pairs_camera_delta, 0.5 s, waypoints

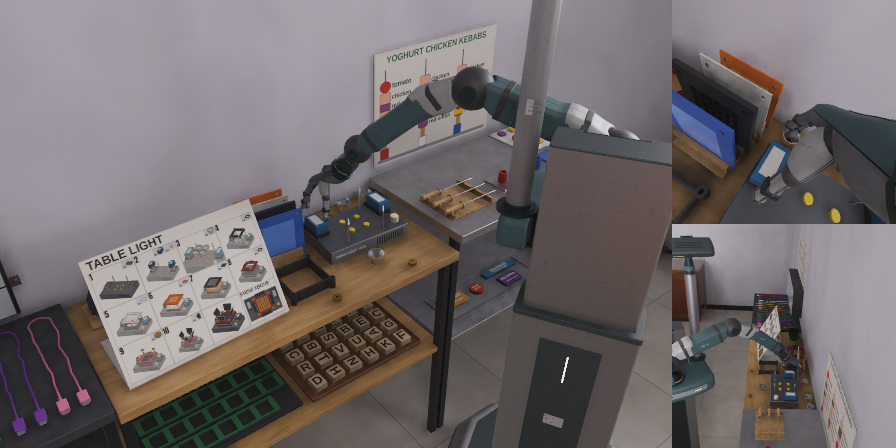R -59 -40 1763, -19 94 27, -57 -33 75, 91, tips 15 -7 124, 24 97 126, 6 100 126. Base. Camera 1033, -3 -84 -54

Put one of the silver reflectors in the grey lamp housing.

position x=+10 y=-51 z=-2 rotation rx=+0.1 ry=-0.2 rz=+0.5 grip=-41 thumb thumb_x=+0 thumb_y=+22 thumb_z=+0 index index_x=+0 index_y=-19 index_z=-1 middle middle_x=+0 middle_y=-24 middle_z=+0 | base forward=+0 left=+0 turn_left=+0.0
